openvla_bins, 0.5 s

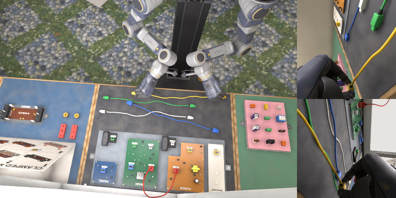R -57 -30 1144, -70 23 67, -6 93 -37, 3, tips 16 33 125, 17 58 126, 7 45 63, -10 42 56, -22 42 51. L 350 -11 1130, 73 29 61, 3 -91 40, 4, tips 15 -32 124, 16 -57 126, 7 -45 63, -10 -42 57, -22 -41 51. Base. Camera 1092, -1 -38 -92

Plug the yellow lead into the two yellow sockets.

150 141 97 131 187 112 0 128 128 128 128 128 128 128 128 128 128 128 128 128 128 128 123 146 101 92 78 109 0 128 128 128 128 128 128 128 128 128 128 128 128 128 128 128 128 128 128
